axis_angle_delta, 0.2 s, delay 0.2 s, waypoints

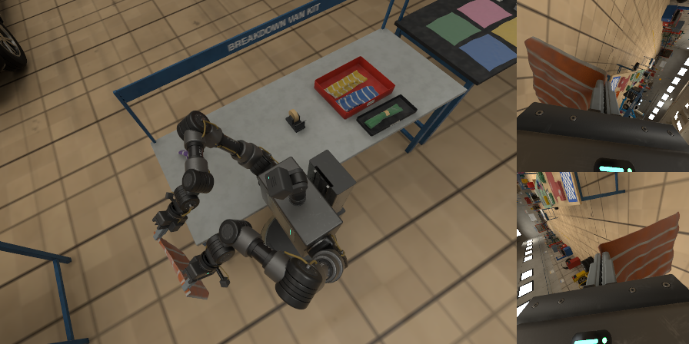R 583 -138 435, 82 8 -57, -57 -6 -82, 2. L 560 78 434, 82 8 -57, 57 6 82, 2. Base. Camera 309 306 1407, -16 -43 -89, -85 52 -9

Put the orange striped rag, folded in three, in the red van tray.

right position: -0.1 -0.2 0.0; rotation: -0.71 0.52 0.48 0.9; gripper: 0.3
left position: 0.0 -0.2 0.1; rotation: 0.37 0.72 -0.59 0.6; gripper: 0.0
base: -1.2 0.0 0.2
